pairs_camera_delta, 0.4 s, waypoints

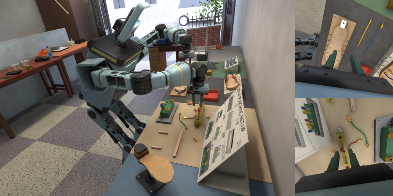R 287 33 1010, 12 87 48, -92 -7 38, 28. L 315 -254 1425, 13 87 48, 96 1 -27, 43. Base. Camera 1443, -12 -87 -47

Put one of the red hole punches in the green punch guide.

R: position x=+6 y=+4 z=-1 rotation rx=-0.3 ry=+0.2 rz=-0.3 | L: position x=+0 y=+0 z=+0 rotation rx=+0.0 ry=+0.1 rz=+0.0
